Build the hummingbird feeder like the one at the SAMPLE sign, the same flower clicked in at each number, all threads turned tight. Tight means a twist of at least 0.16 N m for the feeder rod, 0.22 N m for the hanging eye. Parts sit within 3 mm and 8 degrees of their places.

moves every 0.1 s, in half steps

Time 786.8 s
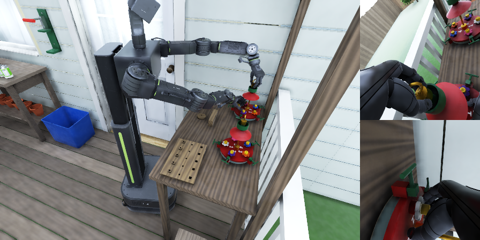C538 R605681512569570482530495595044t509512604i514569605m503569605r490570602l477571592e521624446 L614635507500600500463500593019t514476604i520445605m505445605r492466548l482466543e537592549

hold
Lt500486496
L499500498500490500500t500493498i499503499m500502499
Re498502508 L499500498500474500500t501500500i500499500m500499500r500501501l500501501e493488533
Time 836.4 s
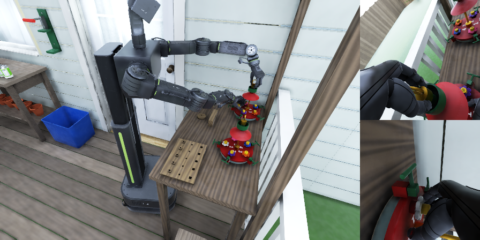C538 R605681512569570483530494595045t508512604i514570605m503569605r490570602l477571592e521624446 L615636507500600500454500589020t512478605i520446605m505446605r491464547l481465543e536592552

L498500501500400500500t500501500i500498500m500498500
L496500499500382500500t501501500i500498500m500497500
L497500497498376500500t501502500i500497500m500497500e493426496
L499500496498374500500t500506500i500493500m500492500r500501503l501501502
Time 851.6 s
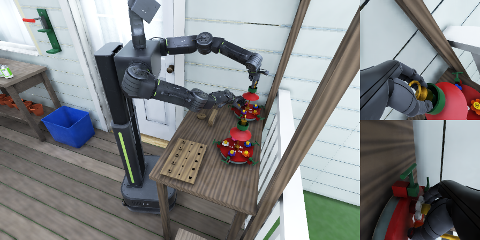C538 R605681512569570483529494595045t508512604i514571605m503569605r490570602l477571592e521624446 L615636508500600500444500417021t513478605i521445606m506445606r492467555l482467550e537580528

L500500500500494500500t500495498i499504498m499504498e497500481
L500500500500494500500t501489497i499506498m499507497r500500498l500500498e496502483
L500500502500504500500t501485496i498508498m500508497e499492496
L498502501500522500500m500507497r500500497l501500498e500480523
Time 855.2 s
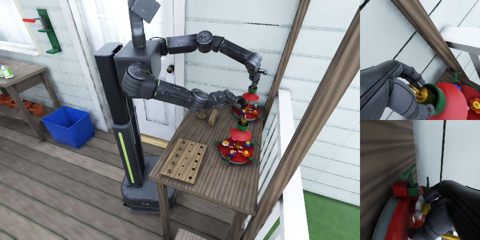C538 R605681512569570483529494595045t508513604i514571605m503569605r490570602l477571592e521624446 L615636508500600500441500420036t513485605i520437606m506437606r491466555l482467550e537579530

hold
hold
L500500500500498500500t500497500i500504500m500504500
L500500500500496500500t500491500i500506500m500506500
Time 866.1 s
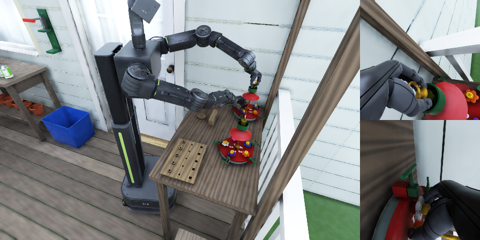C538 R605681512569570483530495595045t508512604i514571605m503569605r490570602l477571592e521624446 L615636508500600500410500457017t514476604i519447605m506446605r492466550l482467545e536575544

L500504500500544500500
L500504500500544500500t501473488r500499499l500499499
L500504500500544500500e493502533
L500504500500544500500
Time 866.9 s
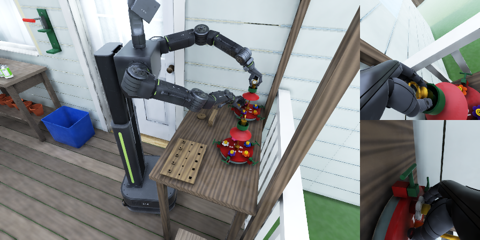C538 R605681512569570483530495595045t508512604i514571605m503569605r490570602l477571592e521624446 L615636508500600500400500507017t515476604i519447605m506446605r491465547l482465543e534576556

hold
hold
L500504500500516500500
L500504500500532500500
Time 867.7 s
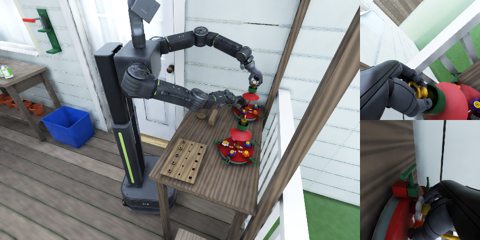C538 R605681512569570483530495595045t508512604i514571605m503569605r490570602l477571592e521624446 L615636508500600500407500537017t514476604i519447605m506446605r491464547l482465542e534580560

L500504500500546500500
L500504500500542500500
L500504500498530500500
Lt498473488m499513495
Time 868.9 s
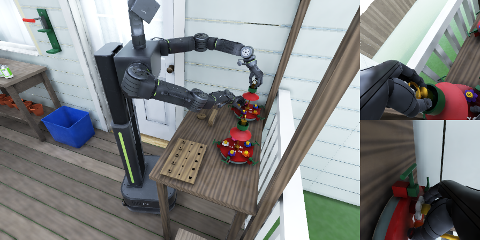C538 R605681512569570483530495595045t508512604i514571605m503569605r490570602l477571592e521625446 L615636508500600500434500575017t514476604i519447605m505446605r491464547l482465542e534588560

L500504500500534500500t497473489
L500504500500524500500
hold
hold
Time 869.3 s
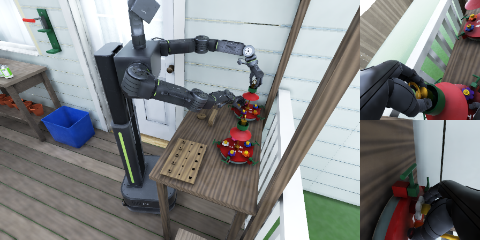C538 R605681512569570483530495595045t508512604i514571605m503569605r490570602l477571592e521625446 L615636508500600500444500583017t514476604i519447605m505446605r491464547l482465542e535590557

hold
L502502500500498500500t497479492i499511496m500510496
L502502500500494500500t499493498i500504499m500503499
L500500500500484500500t500501500i500499500m500499500
L500498500500466500500t500501500i499498500e495478519
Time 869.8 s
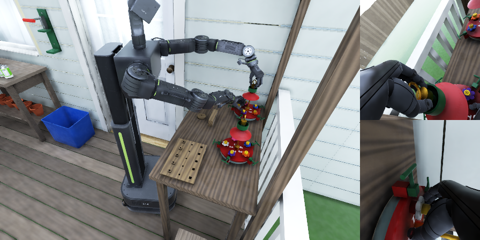C538 R605681512569570483530495595045t508512604i514571605m503569605r490570602l477571592e521625446 L615636508500600500441500581019t515477604i520446605m505445605r491464547l482465542e535590557

L500498500502434500500t499501500i499498500m500498500
L500500500502404500500t500501500i500498500m500498500
L499500498500384500500t500505500i500495500m500495500r500501501l500500501e496426484
L499498498498378500500t499507500i500492500m500493500r500500503l501502502
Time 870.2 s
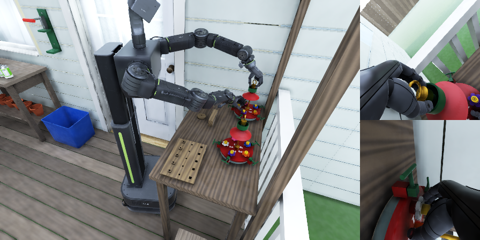C538 R605681512569570483530495595046t508512604i514571605m503569605r490570602l477571592e521624446 L615637508499600501409499541025t514480604i519442605m505442605r491464547l482465543e534580560

L500498498499376498500t499505500i500494500r500501504l500501503
L500498498500374498500l501502503e513470408
L502498499502374499500r500502504l500501504
L500496498502380499500
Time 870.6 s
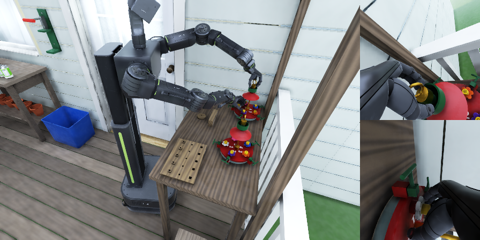C538 R605681512569570483530495595045t508512604i514571605m503569605r490570602l477571592e521624446 L615636508500600499406499465036t513485604i519437605m505437605r491465552l482467547e535573546

L499498498502418500500r500501503l500500502
L497500497502458500500l501500501
Ll501500501
Lr500500501l500500501
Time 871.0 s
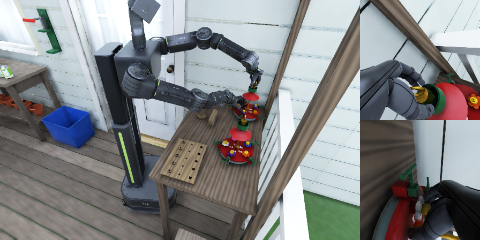C538 R605681512569570483530495595045t508512604i514571605m503569605r490570602l477571592e521624446 L615636508500600500425500434036t513485604i519436605m505437605r491466555l482468549e536576536

hold
Lt499497500i501503500m500503500
L500500500500502500500t499495500i501505500m500505500
L500500500500504500500i500505500
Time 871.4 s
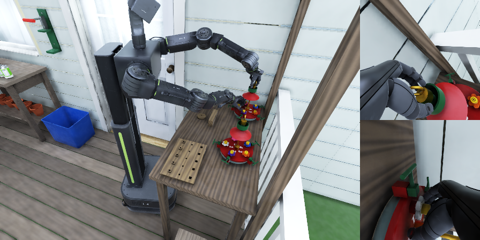C538 R605681512569570483529495595045t508512604i514571605m503569605r490570602l477571592e521624446 L615636508500600500425500434029t512482604i520440606m505440605r491466555l482468550e537576536

Lt500496500i500506500m500505500
Lt500496500i500506500m500505500
L500502500500498500500t500496500i500506500m500505500
Lt500496500i500506500m500505500
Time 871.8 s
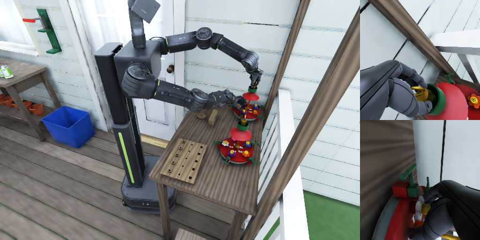C538 R605681512569570483529495595045t508512604i514571605m503569605r490570602l477571592e521624446 L615636508500600500425500434021t512478605i520446606m505445606r491466555l482468550e536576536

Lt501495499i499503499m500502499
L498500500500498500500t502484495i498508497m500507497r500500498l501499499
L498502500t503474490i498512495m500512494l501500498
L498504500t503473489i498514495m499514494r500500497l501500498
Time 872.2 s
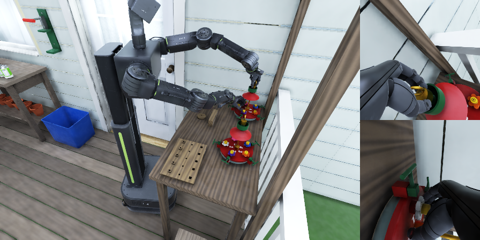C538 R605681512569570483529495595045t508512604i514571605m503569605r490570602l477571592e521624446 L615636508500600500425500433017t513476604i520448605m506445605r491466554l482467548e537576536

Lt503472488i498515494m499515493l501500498
L500504500500502500500t503473489r500500498l501500498
L500504500500514500500r500500498l500500498
L500504500500530500500r500500498l500500498
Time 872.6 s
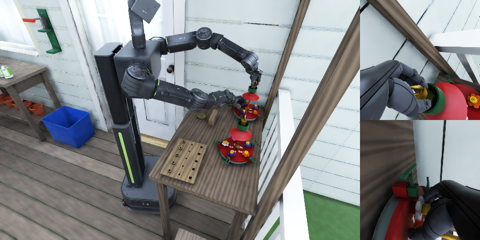C538 R605681512569570483529495595045t508512604i514571605m503569605r490570602l477571592e521624446 L615636507500600500422500437016t513476604i521448605m505445605r492467551l482467546e537576537

L500504502500540500500
L500504502500544502500r500500498l500499498
L500504500500544502500
L500504500500544500500
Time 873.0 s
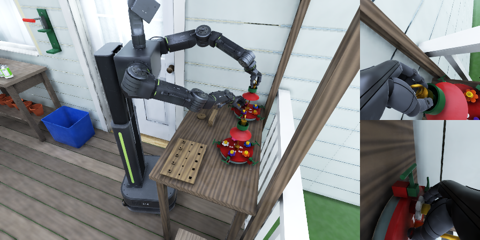C538 R605681512569570483530495595045t508512604i514571605m503569605r490570602l477571592e521624446 L615636508500600500409500460015t516476604i521448605m504447604r492467549l482466544e536575544

L500504500498544500500t498473489m500512495r500499499l500499499
L500504500498542500500
L500504500500530500500
hold
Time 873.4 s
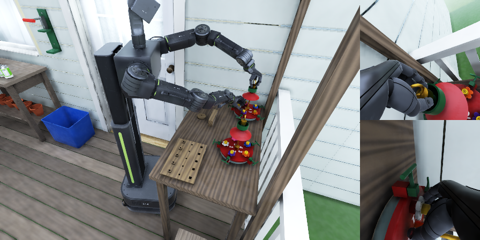C538 R605681512569570482530495595045t508512604i514571605m503569605r490570602l477571592e521624446 L615636508500600500402500480015t517476604i521448605m504448604r492466548l482465543e535575551

Lt496473488r500499499
hold
hold
L500504498500514500500t495473488r500499499
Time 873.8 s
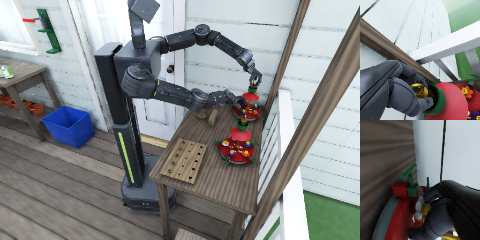C538 R605681512569570482530495595045t508512604i514571605m503569605r490570602l477571592e521624446 L615636508500600500402500482015t517476604i521448605m504448604r492465547l482465543e535575551

L500504498500528500500e496500515
L500504500500538500500
L500504500500538500500t494473489
L500504500500528500500
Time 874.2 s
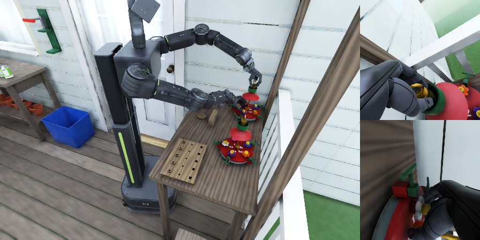C538 R605681512569570482530495595045t508512604i514571605m503569605r490570602l477571592e521624446 L615636508500600500400500502015t516476604i521448605m504447605r492464547l482465543e534575554

hold
hold
Lt493473488m501512495
hold
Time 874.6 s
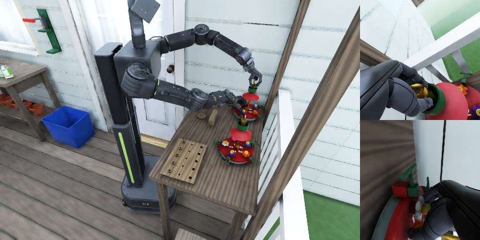C538 R605681512569570482530495595045t508512604i514571605m503569605r490570602l477571592e521624446 L615636508500600500400500506016t516476604i521448605m505447605r492464547l482465543e534576556

L500504500500504500500
L500504500500514500500
L500504500500524500500
L500504500500532502500t492473488
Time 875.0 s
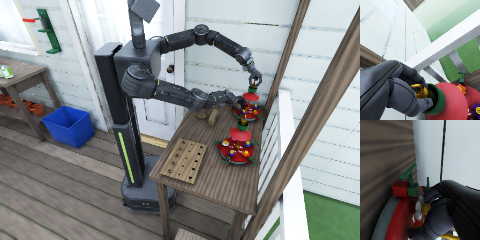C538 R605681512569570482530495595045t508512604i514571605m503569605r490570602l477571592e521624446 L615636508500600500401500514016t515476604i521448605m505447605r492464547l482465543e534576557

L500504500500532500500
L502504500498524500500
hold
hold
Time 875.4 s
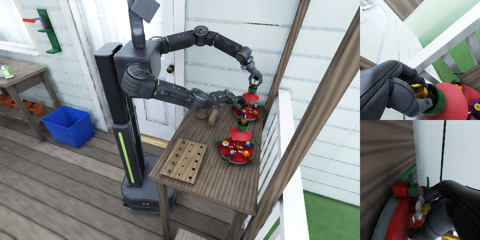C538 R605681512569570482530495595045t508512604i514571605m503569605r490570602l477571592e521624447 L615636508500600500404500526016t515476604i521448605m505447605r492464547l482465543e534578559

hold
hold
L500504500500514500500
L500504500500526500500
L500504500500536500500
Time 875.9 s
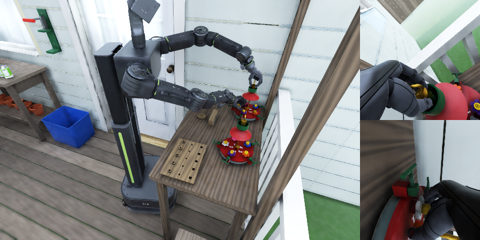C538 R605681512569570482530495595045t508512604i514571605m503569605r490570602l477571592e521624447 L615636507500600500405500533016t515476604i521448605m505447605r492464547l482465543e534579560

L500504502500536500500
L501504502500526500500t491473488i497513496
hold
hold
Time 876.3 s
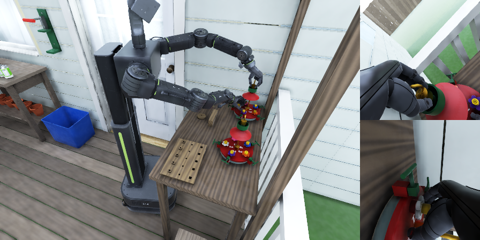C538 R605681512569570482530495595045t509512604i514571605m503569605r490570602l477571592e521624447 L615636507500600500412500547016t515476604i521448605m505447605r492464547l482465543e534582561

hold
hold
L500504500500514500500
L500504500500526500500
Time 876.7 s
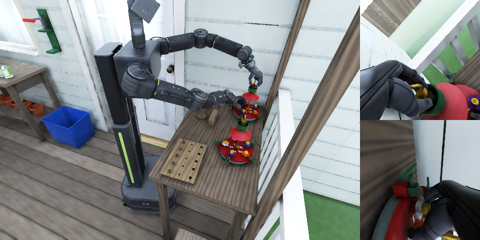C538 R605681512569570482530495595045t509513604i514572605m503570605r490570602l477571592e521624447 L615636507500600500414500551016t515476604i521448605m505447605r492464547l482465543e534583561

L502504500500536500500
L501504502500536500500
L501504502500526500500
hold
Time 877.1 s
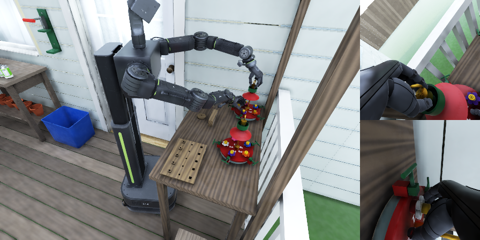C538 R605681512569570482530495595045t509513604i514572605m503570605r490570602l477571592e521624447 L615636507500600499424500565016t515476604i521448606m505447605r492464547l482465543e534586561

hold
hold
L500504500500514500500
L500504500500526500500
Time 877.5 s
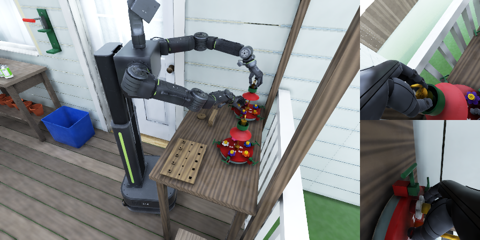C538 R605681512569570482530495595045t509513604i514572605m503570605r490570602l477571592e521624447 L615636508500600499427500569016t515476604i521448606m505447605r492464547l482465543e534587561

L502504500500534500500
L502504500500534500500
L500504500500524500500
hold
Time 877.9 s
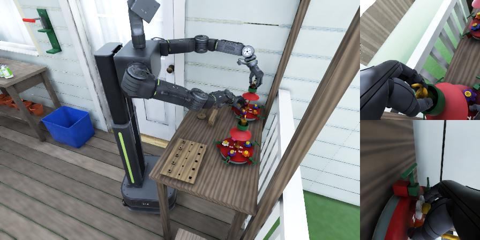C538 R605681512569570482530495595045t509513604i514572605m503570605r490570602l477571592e521624447 L615636508500600499439501580016t516476604i521448606m505447605r492464547l482465543e535590558

hold
hold
Re499504504 L502504500502500500500t494479492i498510496m500509496e501494494
L502502500502496500500t496493498i499504499m500503499
L502500500500486500500t500501500i500499500m500499500
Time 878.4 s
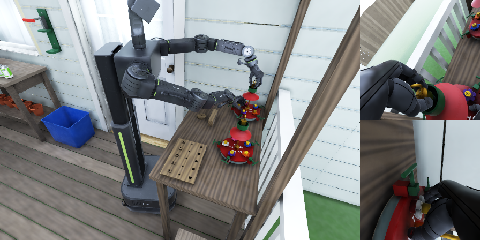C538 R605681512569570482530495595045t509513604i514572605m503570605r490570602l477571592e521625447 L615636508500600500439500579016t517476604i521448606m505447605r492464547l482465543e535589558

L500498500500470500500t499501500i500499500
L500498500500442500500t499501500i500498500m500498500
L500498500500418500500t499502500i500498500m500497500
L499500498500404500500t498505500i500493500m500494500r500501501l500500501e494436490
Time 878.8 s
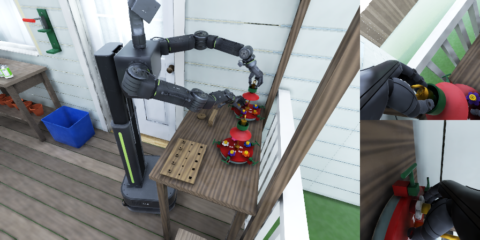C538 R605681512569570482530495595045t508512604i514571605m503570605r490570602l477571592e521625446 L615636508500600500417500556022t516479604i521445606m505444605r492464547l482465543e534584561

L499498498500404500500t497508500i499490500m500492500r500502503l501502502
L500498498500434498500t497505500i499493500r500501505l500501504
L500498500500466498500r500501504l500501503
hold
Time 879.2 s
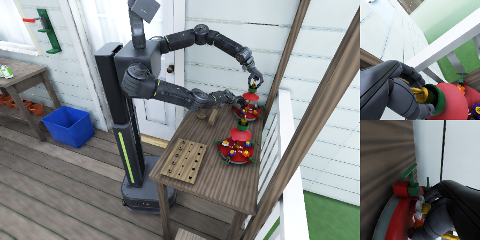C538 R605681512569570482530495595045t508513604i514572605m503570605r490570602l477571592e521625446 L615636508500600500401500515036t513485604i520437606m505436605r492466551l482467546e534576557

Lr500500502l500500501
Lr500500502l500500501
L500500498l500500501
Lr500500502l501500503
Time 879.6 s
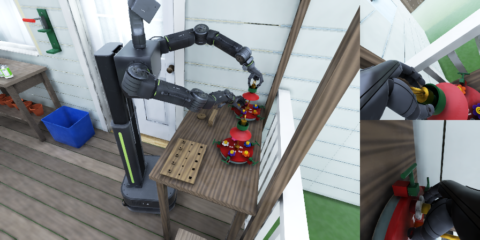C538 R605681512569570482530495595045t508512604i514571605m503570605r490570602l477571592e521625446 L615636508500600500401500514036t513485604i520437606m505436605r492466554l482467548e534576557

L500500498500502500500t500495500i500506500m500505500
L499500498500504500500
Li500507499m500505500
Lt499496500i500507499m500505500
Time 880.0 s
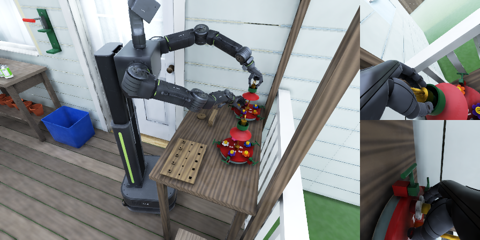C538 R605681512569570482530495595045t508512604i514571605m503570605r490570602l477571592e521625446 L615636508500600500401500516026t513481604i520444605m505442605r492466555l483467550e534576557

Li500506500m500505500
L498502500500498500500t500496500i500504500m500505500
Lt500501500i500499500m500505500
Lt500495499i499504499m500503499
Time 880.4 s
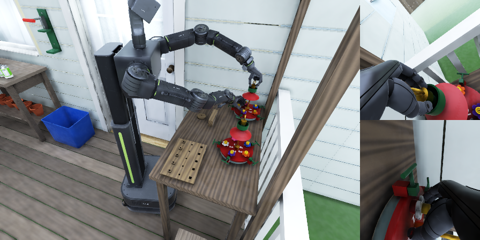C538 R605681512569570483530495595045t508512604i514571605m503570605r490570602l477571592e521625446 L615636508500600500401500515022t512480605i520446606m505446606r492466555l483467550e534576557

L498502500500498502500t501483495i498510497m500507496r500500498l500500498
Lt503473490i498515495m499512494
L500504498t503472489i498516494m499514494r500500497l500500498
L500504498t503476491i497515495m500512495l500500498
